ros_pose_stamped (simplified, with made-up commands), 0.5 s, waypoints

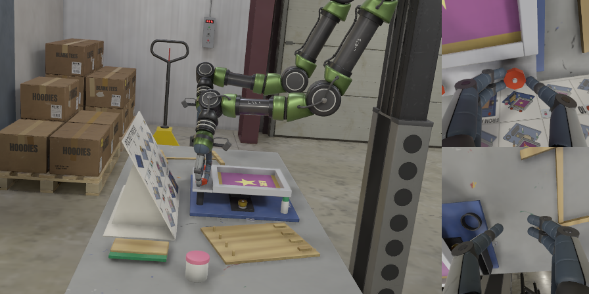R 560 -221 142, 0 0 -100, 0 -100 0, 40, tips 0 -29 145, 12 28 147, -12 28 146. L 565 193 95, 0 0 -100, 25 97 0, 31, tips 0 26 145, 12 -24 146, -12 -21 146. Base. Camera 627 1722 587, -7 -97 -24, -100 5 8
right_pose: {position: {x: 0.5599, y: -0.2212, z: 0.1417}, orientation: {x: 1.000, y: -0.001, z: 0.000, w: 0.002}}
right_gripper: {position: 0.0402}
right_thumb: {thumb_x: 0.0000, thumb_y: -0.0293, thumb_z: 0.1450}
right_index: {index_x: 0.0115, index_y: 0.0282, index_z: 0.1466}
right_middle: {middle_x: -0.0115, middle_y: 0.0280, middle_z: 0.1464}
left_pose: {position: {x: 0.5653, y: 0.1934, z: 0.0948}, orientation: {x: -0.126, y: -0.992, z: -0.001, w: 0.001}}
left_gripper: {position: 0.0313}
left_thumb: {thumb_x: 0.0000, thumb_y: 0.0258, thumb_z: 0.1450}
left_index: {index_x: 0.0115, index_y: -0.0238, index_z: 0.1464}
left_middle: {middle_x: -0.0115, middle_y: -0.0215, middle_z: 0.1465}
base: {forward: 0.0000, left: 0.0000, turn_left: 0.000}

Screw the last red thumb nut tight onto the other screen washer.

right_pose: {position: {x: 0.5599, y: -0.2211, z: 0.1417}, orientation: {x: 1.000, y: -0.001, z: 0.000, w: 0.003}}
right_gripper: {position: 0.0404}
right_thumb: {thumb_x: 0.0000, thumb_y: -0.0296, thumb_z: 0.1450}
right_index: {index_x: 0.0115, index_y: 0.0283, index_z: 0.1465}
right_middle: {middle_x: -0.0115, middle_y: 0.0281, middle_z: 0.1464}
left_pose: {position: {x: 0.5653, y: 0.1934, z: 0.0953}, orientation: {x: -0.452, y: -0.892, z: 0.000, w: -0.002}}
left_gripper: {position: 0.0099}
left_thumb: {thumb_x: 0.0000, thumb_y: -0.0019, thumb_z: 0.1336}
left_index: {index_x: 0.0115, index_y: -0.0001, index_z: 0.1380}
left_middle: {middle_x: -0.0115, middle_y: -0.0018, middle_z: 0.1393}
base: {forward: -0.0001, left: 0.0000, turn_left: 0.000}
